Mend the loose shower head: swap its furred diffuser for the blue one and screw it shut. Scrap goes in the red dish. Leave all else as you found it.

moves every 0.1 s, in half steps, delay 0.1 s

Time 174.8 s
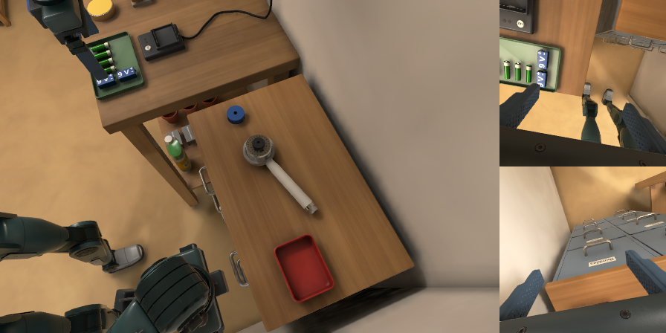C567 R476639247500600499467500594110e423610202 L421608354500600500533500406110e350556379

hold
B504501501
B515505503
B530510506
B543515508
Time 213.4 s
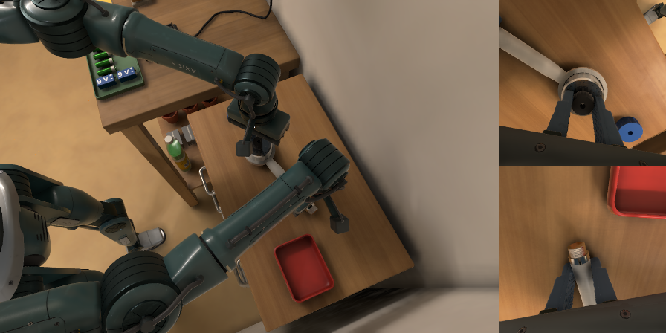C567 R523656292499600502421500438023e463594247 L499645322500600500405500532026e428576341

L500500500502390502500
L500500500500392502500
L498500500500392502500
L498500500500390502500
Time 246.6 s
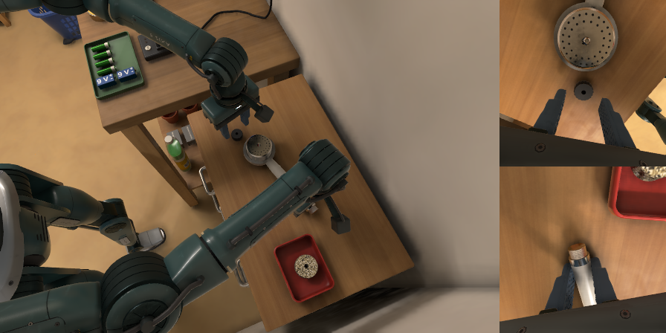C567 R523656292499600502422500438023e464593247 L486652334499600500422500438043e419579365

L500530498
L500514500
hold
hold
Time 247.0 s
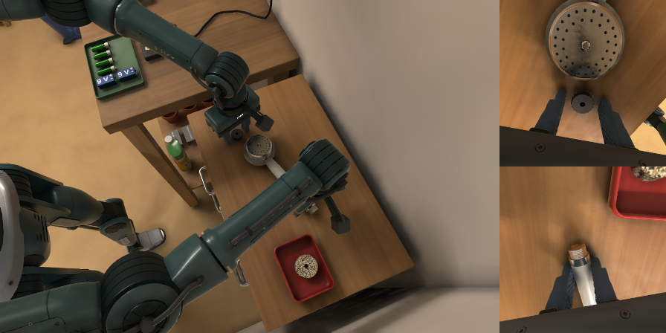C567 R523656292499600502422500438023e464593247 L486656334500600500421500438043e420581363

hold
L500500500500500500460
L500500500500500500460
L500500500500500500460
L500500500500500500467
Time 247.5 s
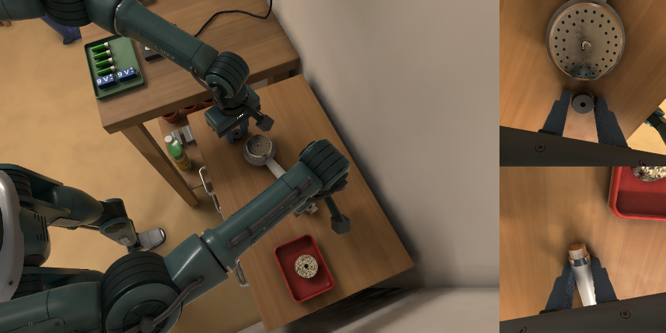C567 R523656292499600502422500438023e464593247 L486656334500600500421500438027e420581363

hold
hold
L500494500
L500480500
L500460500
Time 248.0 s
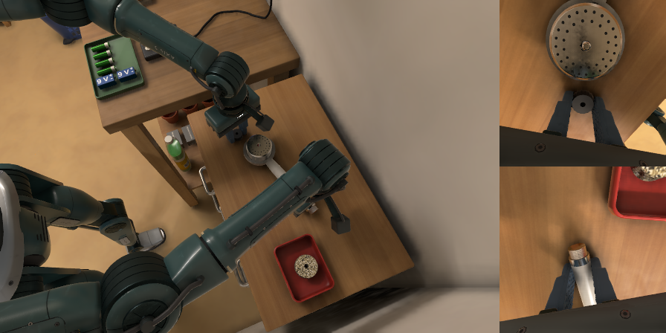C567 R523656292499600502422500438023e464593247 L486655334500600500421500438026e420580364

L500438500
L512432488
L534438471
L553460455
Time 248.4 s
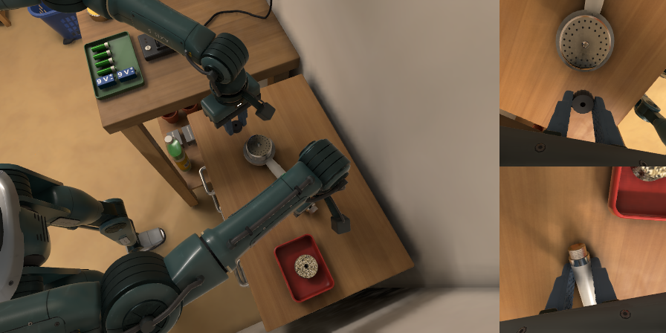C567 R523656292499600501422500438023e464593247 L488642332500600500422500438026e422574362

L561486449
L551506457
L526518474
L510518492
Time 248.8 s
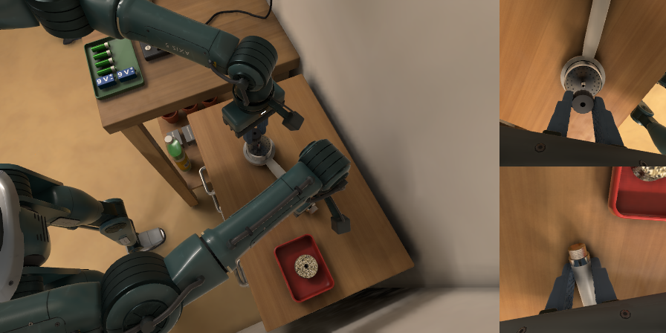C567 R523656292499600502422500438023e464593247 L499640323499600500421499438026e428574343

L502512500
L500504500
hold
hold
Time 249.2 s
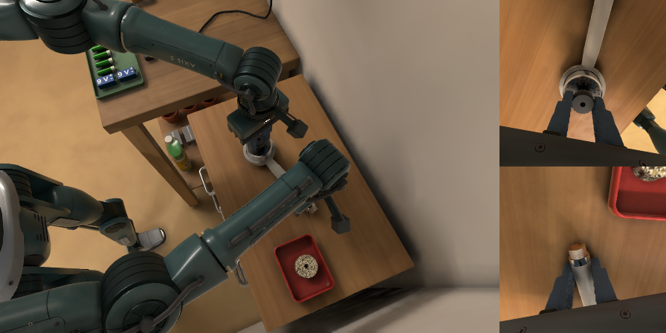C567 R523656292499600502422500438023e464593247 L499642322500600500421500438026e428575342

L500500500
L500502500
L500504500
L500506500
L500508500
L500510500
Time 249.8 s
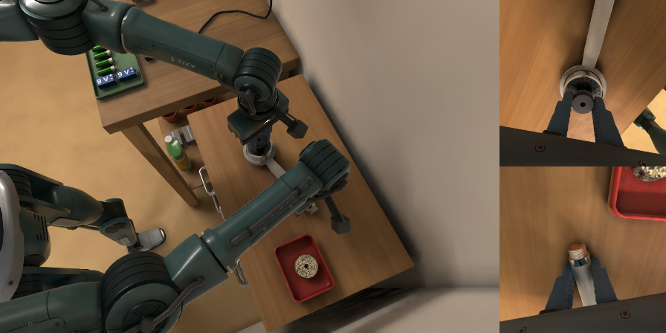C567 R523656292499600502422500438023e464593247 L499643322500600500422500438026e428575341

L500510500
L500508500
L500506500
hold
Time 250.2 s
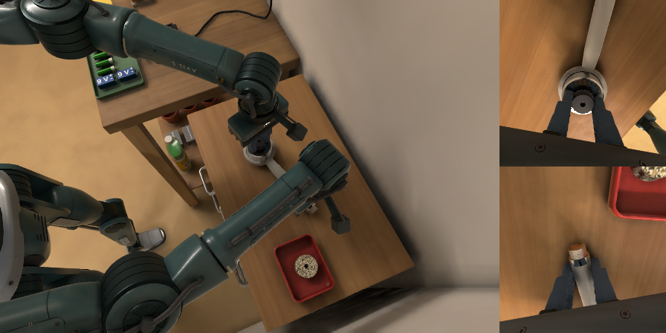C567 R523656292499600502422500438023e464593247 L499644322500600500421500438026e428576340

hold
L500504500498546500500
L500504500498592500500
L500504500498612500500
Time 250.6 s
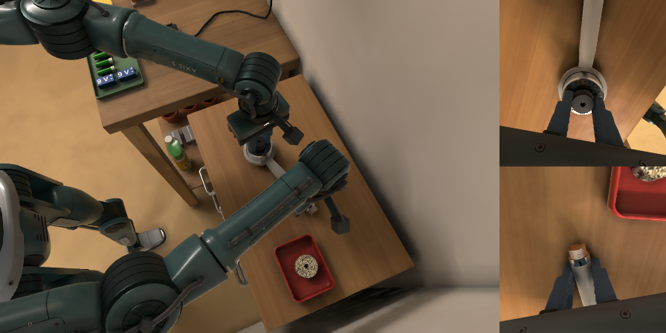C567 R523656292499600501422500438023e464593247 L499644322500600500406500466026e428576340

L500504500498612500500
L500504500498614500500
L498504500498614500500
L498504500498614500500
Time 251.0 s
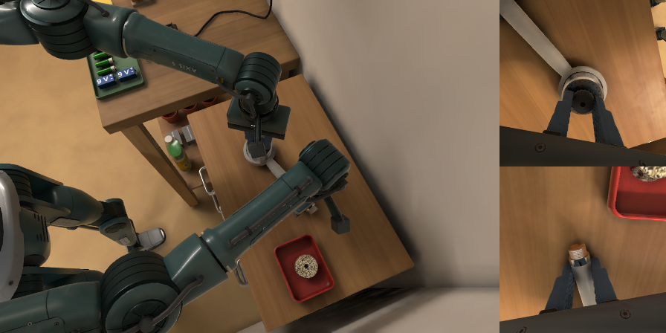C567 R523656292499600501422500438023e464593247 L499645322500600500411500545026e428576341

L498504500498614500500
L500504500500614500500
L500504500500612500500
R500500500 L500504500498614500500
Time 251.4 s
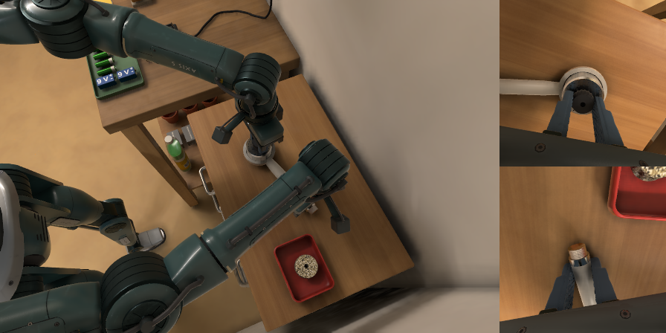C567 R523656292499600502422500438023e464593247 L499645322500600501472499596026e428576340

L500504502498614500500
L500504502498614500500
R500500500 L500504502498614500500
L500504502498614500500
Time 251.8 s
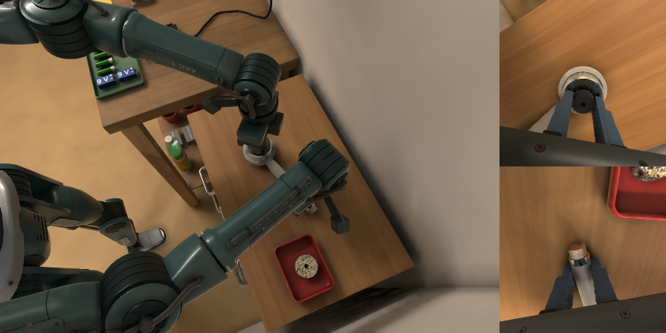C567 R523656292499600501422500438023e464593247 L499645322500600501552499585026e428576341

L500504502498614500500
R500500500502500500500 L500504502498612500500
L500504502498612500500
L500504502498614500500
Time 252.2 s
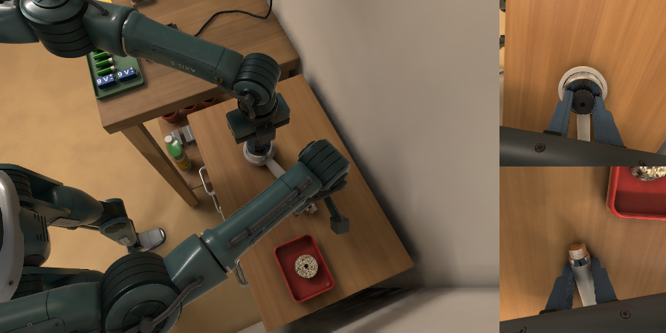C567 R523656292499600502421500438023e464594246 L499645322501600500598499521026e428576341

L500504502500614500500
L500504502500614500500
L500504502500614500500
L500504502500614500500
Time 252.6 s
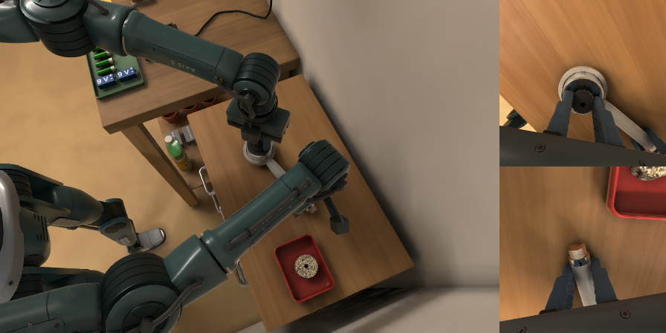C567 R523656292499600502421500438023e464594246 L499645322501600500581500442026e428576341

L500504502498614500500
L500504502498614500500
L500504500500606500500
L500504500500568500500
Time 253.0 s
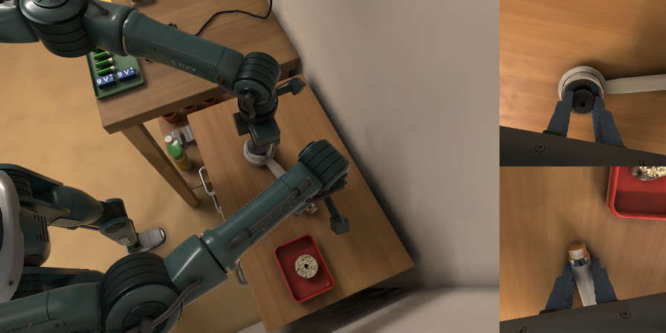C567 R523656292499600502421500438023e464594246 L499645322500600500515500401026e428576341

hold
hold
L500504500500502500500
hold
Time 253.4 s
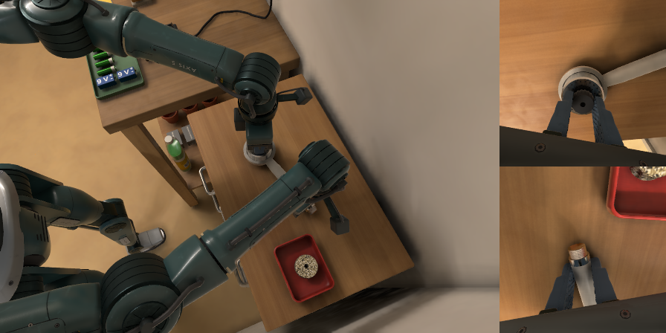C567 R523656292499600502421500438023e464594246 L499645322500600500503500400026e428576341

hold
L500500500
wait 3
L500500500500500500511
hold
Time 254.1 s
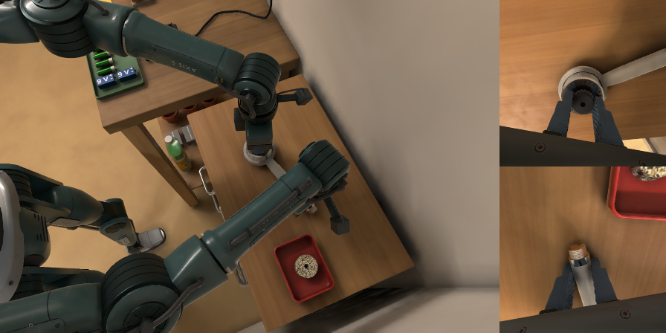C567 R523656292499600502421500438023e464594246 L499645322500600500503500400028e428576341

hold
hold
L500500500500496500500
L500502500500464500500
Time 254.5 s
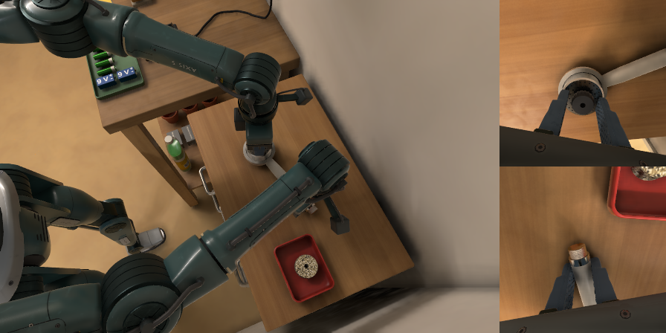C567 R523656292499600502422500438023e464594246 L499645322500600500504500400037e428576341

L500502500500422500500
L500502500500398500500
L500502500500394500500
L500500500500392500500
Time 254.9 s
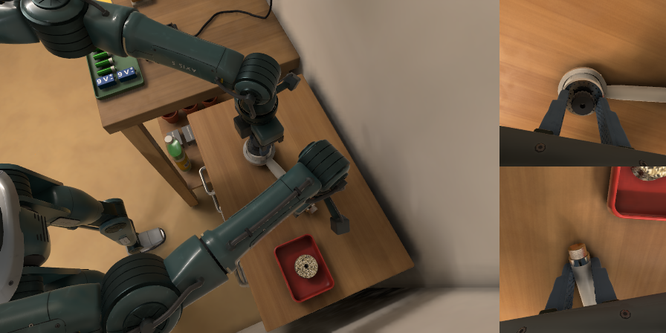C567 R523656292499600502422500438023e464594246 L499645322500600500564500423037e428576341

L500500500502392500500
L500500500502392502500
L500500500500392502500
L500500500500392500500
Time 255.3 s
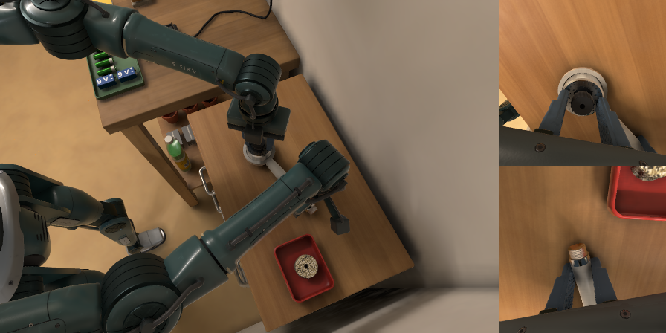C567 R523656292499600502422500438023e464594246 L499645322500600500600500492037e428576340

L500500500502392500500
L500500500502392500500
L500500500502392500500
L500500500500392500500
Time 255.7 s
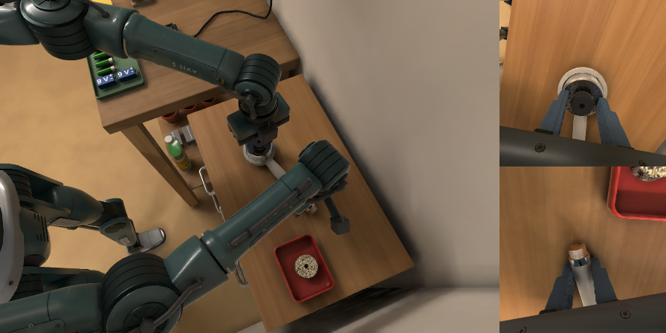C567 R523656292499600502422500438023e464594246 L499645322500600500576500565037e428576340

L500500500500392500500
L500500500502390500500
L500500500502390500500
L498500500502392500500
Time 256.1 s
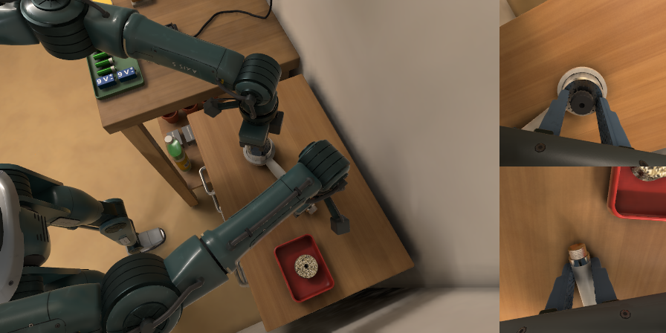C567 R523656292499600502422500438023e464594246 L499645322500600500507500600037e428576340

L500500500500392500500
L500498500500392500500
L500500500500392500500
L500500500502392500500
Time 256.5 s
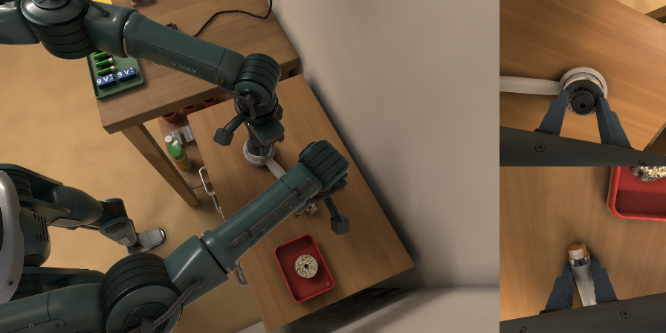C567 R523656292499600502422500438023e464594246 L499645322500600500434500575037e428576341

L500500500502392502500
L500500500500392502500
L498500500500392500500
L498500500502392500500
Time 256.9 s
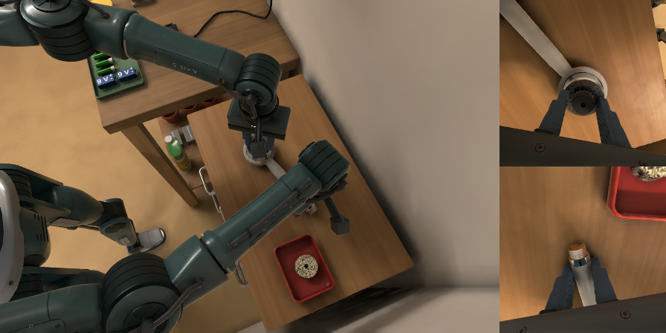C567 R523656292499600502422500438023e464594246 L499645322500600500400500505037e428576340

L500500500502394500500
L500500500500426500500
L500500500
L500500500500494500500
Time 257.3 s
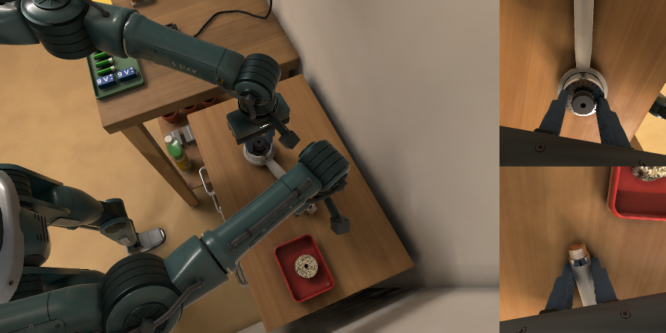C567 R523656292499600502422500438023e464594246 L499645323500600500411500455037e428576341

hold
hold
L500500500500500500463
hold
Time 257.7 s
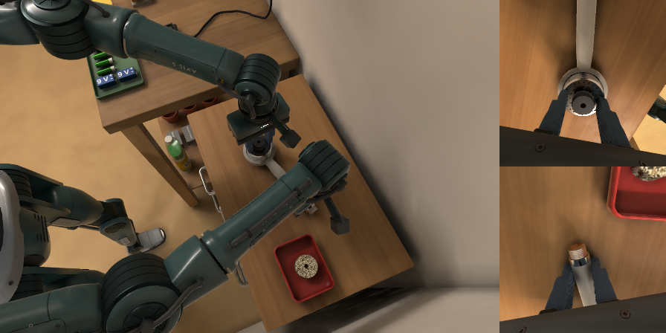C567 R523656292499600502422500438023e464594246 L499645322500600500411500454035e428576340

hold
hold
L500500500500504500500
L500500500500536500500
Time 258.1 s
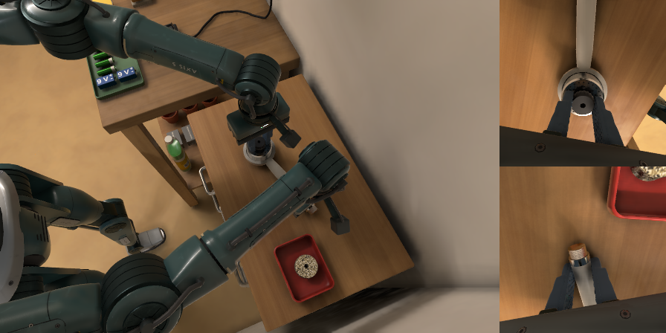C567 R523656292499600502422500438023e464594246 L499645322500600500411500455026e428576340

L500500500500578500500
L500500500498602500500
L500500500498608500500
L500500500498608500500
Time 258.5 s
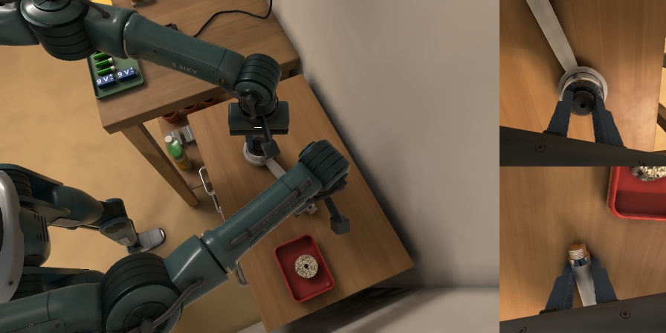C567 R523656292499600502422500438023e464594246 L499645322500600500402500519026e428576340

L500500500498608500500
L500500500498608500500
L500500500498608500500
L500500500498610500500
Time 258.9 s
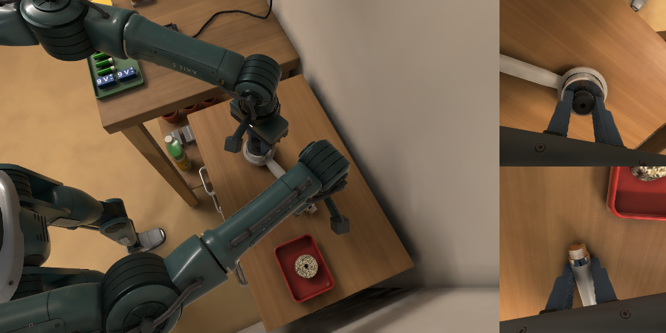C567 R523656292499600502422500438023e464594246 L499645322500600501445499583026e428576340

L500500500498608500500
L500500500498608500500
L498500500498608500500
L498500500498608500500
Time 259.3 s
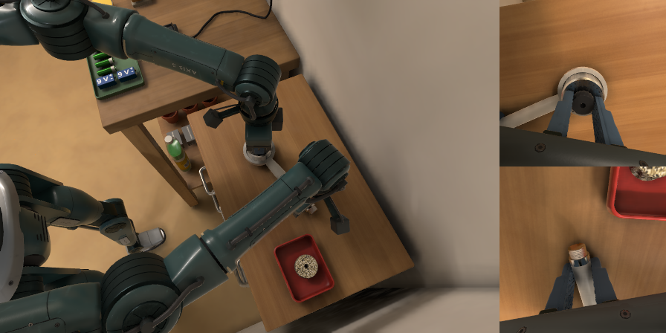C567 R523656292499600502422500438023e464594246 L499645322500600501520499598026e428576340

L500500502498610500500
L500500502498608502500
L500500500498608502500
L498500500498608500500
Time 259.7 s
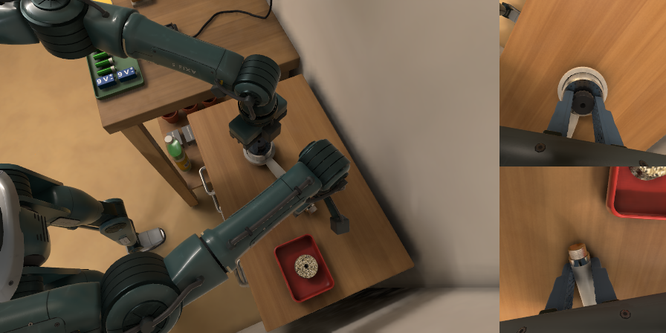C567 R523656292498600502421500438023e464593246 L499645322501600501584499554026e428576340

L498500500498608500500
L498500502498608502500
L500500500498608502500
L500500500498608502500
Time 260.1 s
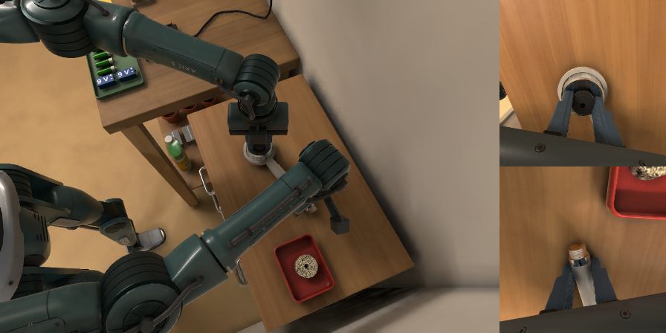C567 R523656292498600502421500439023e464593246 L499645322501600500598499478026e428576341

L498500500500610500500
L498500500500610500500
L498500502500608502500
L500500500500608502500
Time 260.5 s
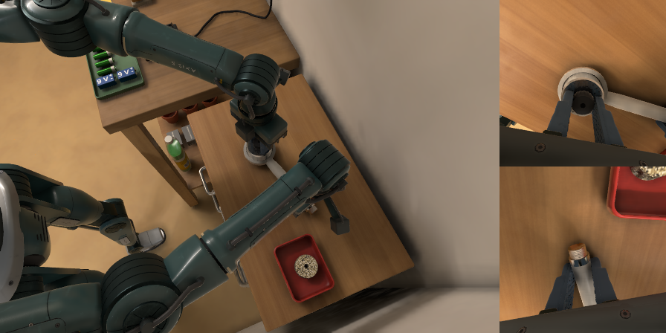C567 R523656292499600502421500438023e464594246 L499645322501600500553500415026e428576341

L498500500500606500500
L498500500500572500500
L500498500500530502500
L500498500
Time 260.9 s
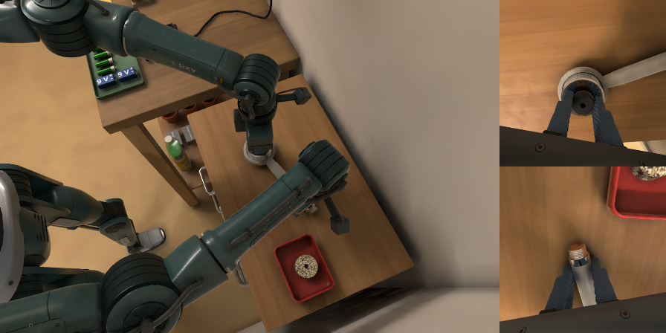C567 R523656292499600502421500438023e464594246 L499645322500600500504500400026e428576340

L500500500500502500500
L498500500
hold
hold
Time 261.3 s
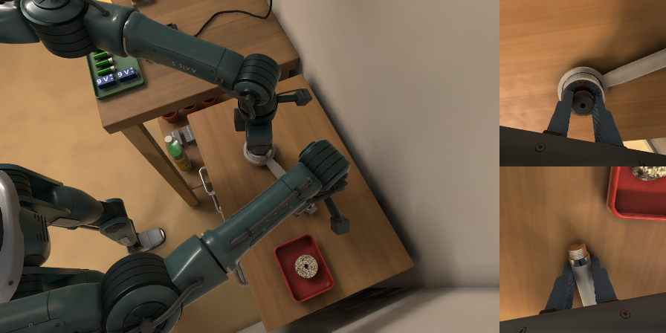C567 R523656292499600502422500438023e464594246 L499645322500600500503500400026e428576341

L500498500500500500511
hold
hold
hold
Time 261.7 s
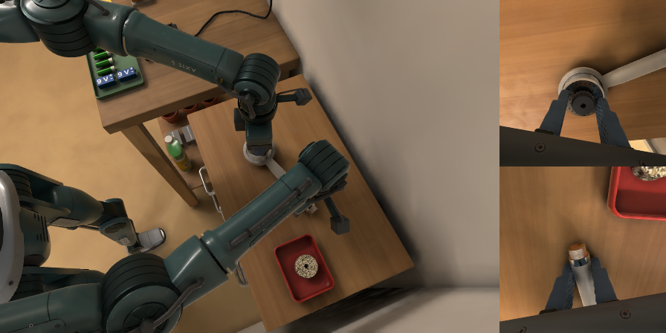C567 R523656292499600502422500438023e464594246 L499645323500600500503500400037e428576341

L500502500500496502500
L500502500500464502500
L500500498500422500500
L500500500502398500500
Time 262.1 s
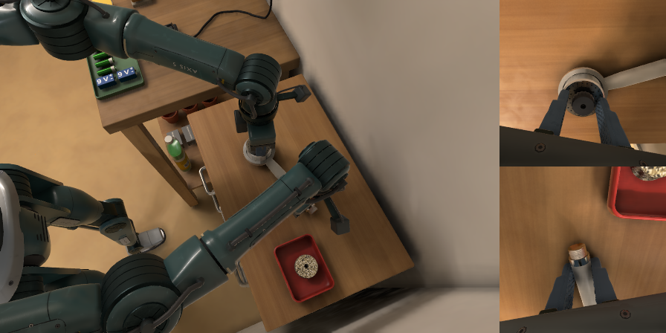C567 R523656292499600502422500438023e464594246 L499645322500600500530500405037e428576340

L500500502502392500500
L500500500500392500500
L500500500500392500500
L500500500500392500500
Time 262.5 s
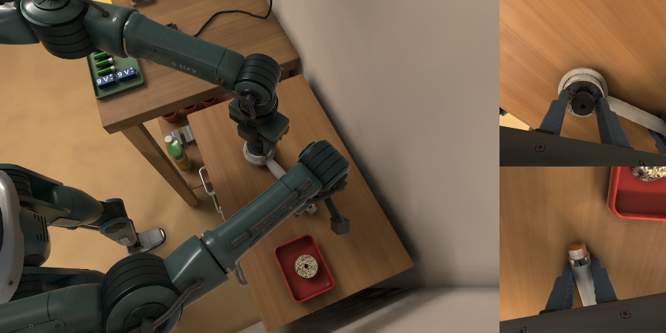C567 R523656292499600502422500438023e464594246 L499645323500600500589500454037e428576341

L500500500502392500500
L500500500502392500500
L500500500500392500500
L500500500500392500500
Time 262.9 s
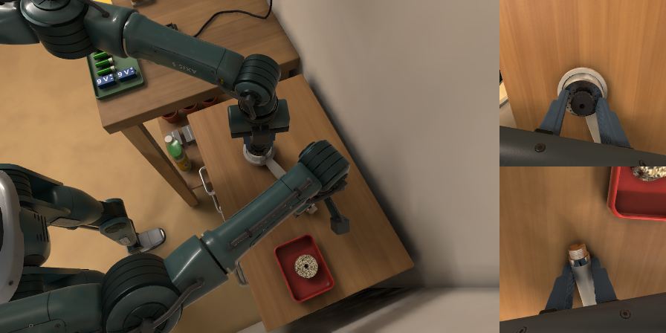C567 R523656292499600502422500438023e464594246 L499645322500600500595500531037e428576341

L500500500500392500500
L500500500502392500500
L500500500502392500500
L500500500500392500500
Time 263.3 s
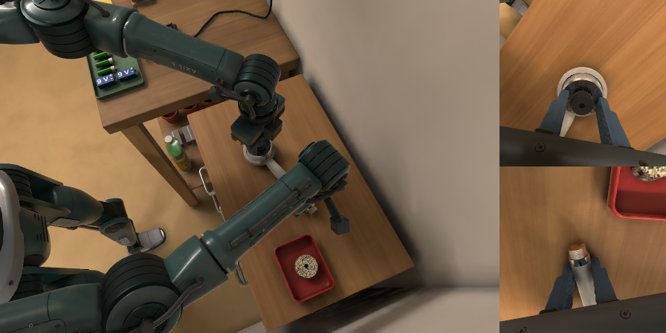C567 R523656292499600502422500438023e464594246 L499645322500600501545499589037e428576341

L498500500500392500500
L498500500500392502500
L500500500500392502500
L500500500502390500500
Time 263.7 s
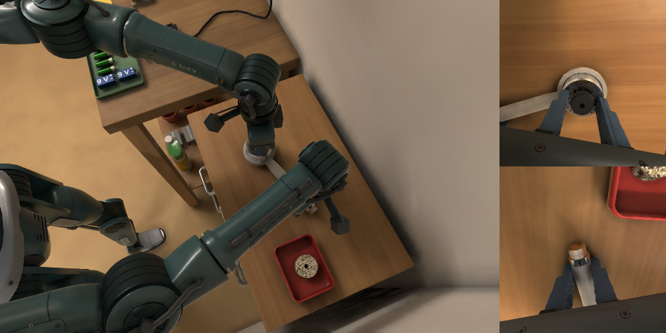C567 R523656292499600502422500438023e464594246 L499645322500600500468500595037e428576340

L500500500502392500500
L500498500502392500500
L500498500500392500500
L500500500500392500500
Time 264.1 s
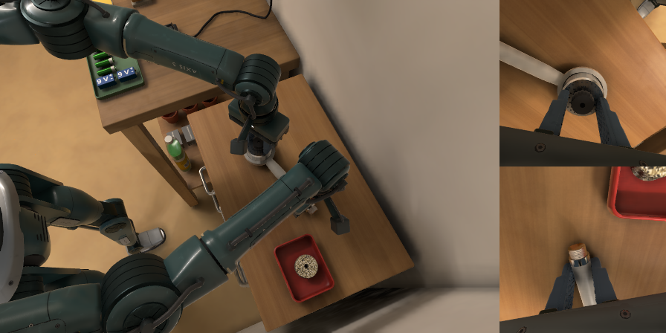C567 R523656292499600502422500438023e464594246 L499645322500600500410500544037e428576341

L500500502500392500500
L500500500502390502500
L500500500502394502500
L500500498500428500500
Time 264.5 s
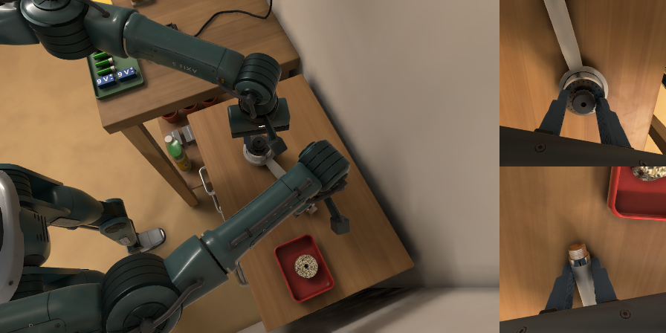C567 R523656292499600502422500438023e464594246 L499645323500600500406500467037e428576340

L500500500500470500500
L500500500500494500500
hold
hold
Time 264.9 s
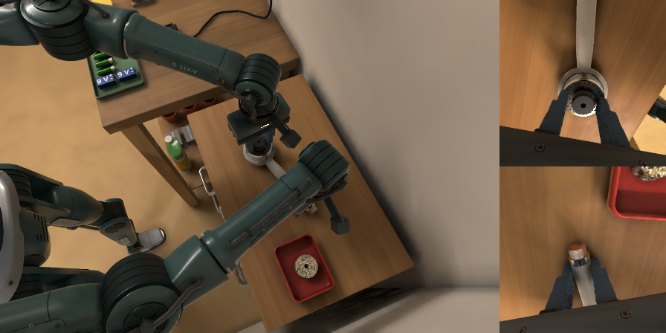C567 R523656292499600502422500438023e464594246 L499645322500600500411500454037e428576340

L500500502500500500463
hold
hold
L500500500
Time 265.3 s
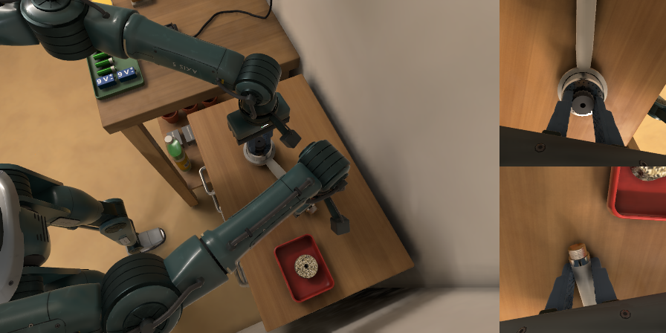C567 R523656292499600502422500438023e464594246 L499645323500600500411500454026e428576340

L500500500500504500500
L500500500500536500500
L500500500500578500500
L500500500498602500500
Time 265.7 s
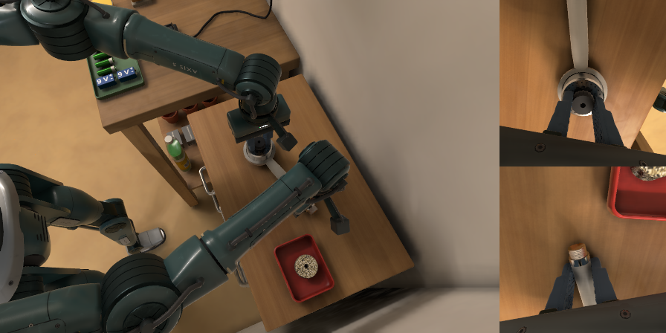C567 R523656292499600502422500438023e464594246 L499645323500600500402500480026e428576340

L500500500498608500500
L500500500498608500500
L500500500498608498500
L500500500498608498500
